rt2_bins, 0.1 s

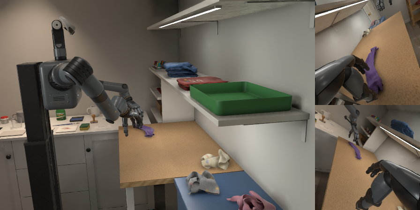R 401 -116 991, 9 14 -99, 58 80 17, 80, tips 17 -2 124, 28 95 124, 6 95 125, -17 95 121. L 455 446 902, 8 -9 -99, -62 78 -12, 64, tips 17 -7 124, 27 -87 125, 6 -87 125, -16 -87 121. Base. Camera 336 -1633 1463, 14 97 -22, 99 -15 -4

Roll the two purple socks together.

0 128 128 128 128 128 128 43 128 128 128 128 128 128 128 128 128 128 128 128 128 127 121 128 128 128 85 128 128 128 128 128 128 128 128 128 128 128 128 128 128 128
